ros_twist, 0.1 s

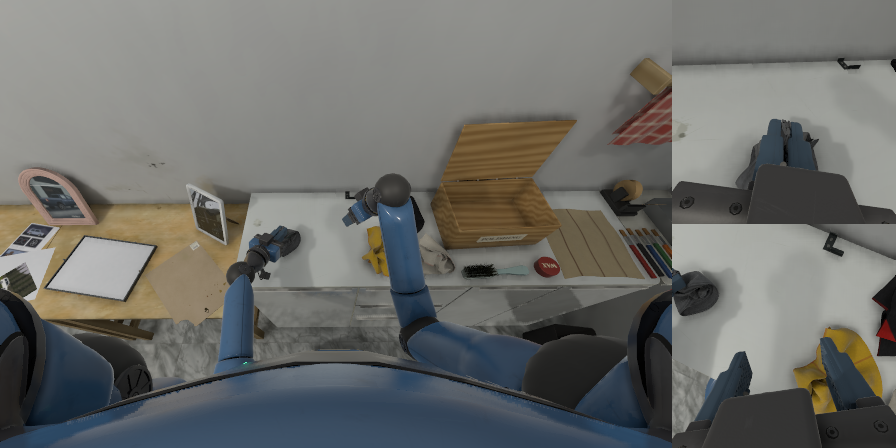R 521 -63 209, 35 24 -91, 57 -82 0, 70. L 546 187 70, 86 -34 -39, -37 -93 0, 8. Base. Head 0 58. Camera 99 0 832, 53 0 -85, 0 -100 0

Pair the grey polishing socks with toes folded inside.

right_twist: {linear: {x: 0.000, y: 0.000, z: 0.000}, angular: {x: 0.00, y: 0.00, z: 0.00}}
right_gripper: {position: 0.070}
left_twist: {linear: {x: -0.005, y: 0.001, z: 0.000}, angular: {x: 0.00, y: -0.03, z: -0.02}}
left_gripper: {position: 0.007}
cmd_vel: {linear: {x: 0.000, y: 0.000}, angular: {z: 0.00}}
head: {pan: 0.00, tilt: 0.00}
